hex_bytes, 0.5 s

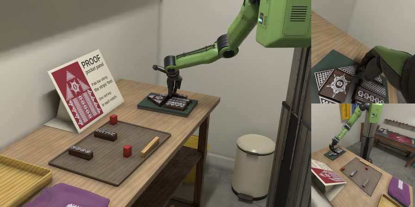R 110 802 2071, -6 100 4, 39 -1 92, 22, tips 14 29 124, 23 66 125, 7 66 125, -10 43 55. Base. Camera 854, 1 39 92, 100 -3 0

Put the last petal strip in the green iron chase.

7FA7F685482F7F97CAEDD800800800800800800800800800800800800800800800
